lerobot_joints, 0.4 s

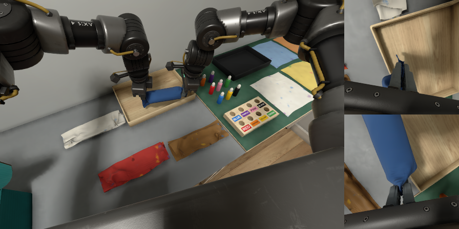R joints 102 30 -107 107 -67 0 83, 541 -175 122, 15 14 -98, 98 -13 14, 7. L joints 105 -4 -113 81 -69 10 71, 564 2 121, 15 3 -99, 96 -25 14, 5. Torso joints 705. Base. Head -14 55. Camera 120 -18 590, 56 -14 -82, -24 -97 0
{"right_j1.pos": 101.8, "right_j2.pos": 30.3, "right_j3.pos": -106.8, "right_j4.pos": 106.9, "right_j5.pos": -66.6, "right_j6.pos": -0.1, "right_j7.pos": 83.2, "right_grip.pos": 6, "left_j1.pos": 104.8, "left_j2.pos": -4.3, "left_j3.pos": -113.4, "left_j4.pos": 81.0, "left_j5.pos": -68.9, "left_j6.pos": 9.5, "left_j7.pos": 71.3, "left_grip.pos": 5, "t1.pos": 704.7, "forward.pos": 0.0, "left.pos": 0.0, "turn_left.pos": 0.0, "pan.pos": -13.9, "tilt.pos": 55.1}

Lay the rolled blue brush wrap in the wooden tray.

{"right_j1.pos": 100.6, "right_j2.pos": 27.6, "right_j3.pos": -107.6, "right_j4.pos": 96.9, "right_j5.pos": -62.9, "right_j6.pos": -0.4, "right_j7.pos": 67.6, "right_grip.pos": 4, "left_j1.pos": 103.8, "left_j2.pos": -2.6, "left_j3.pos": -113.6, "left_j4.pos": 79.8, "left_j5.pos": -68.4, "left_j6.pos": 4.7, "left_j7.pos": 76.7, "left_grip.pos": 0, "t1.pos": 704.7, "forward.pos": 0.1, "left.pos": 0.0, "turn_left.pos": 0.0, "pan.pos": -13.9, "tilt.pos": 55.1}
